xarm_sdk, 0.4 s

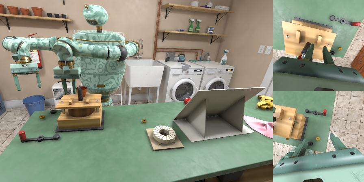R 434 -339 197, 44 22 -87, 44 -90 0, 76. L 500 -124 199, 0 0 -100, 0 -100 0, 30. Base. Camera 1195 81 493, -90 18 -39, 17 98 6
right.set_servo_cartesian([434.4, -339.1, 196.5, -180.0, -29.4, 26.2])
right.set_gripper_position(585)
left.set_servo_cartesian([500.3, -123.7, 198.5, 179.9, 0.1, 0.3])
left.set_gripper_position(232)
base.move(0.0, 0.0, 0.0)

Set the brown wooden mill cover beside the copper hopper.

right.set_servo_cartesian([434.2, -339.3, 196.6, -180.0, -29.4, 26.2])
left.set_servo_cartesian([500.7, -123.7, 194.2, 179.8, -0.1, 0.4])
base.move(0.1, 0.0, 0.0)
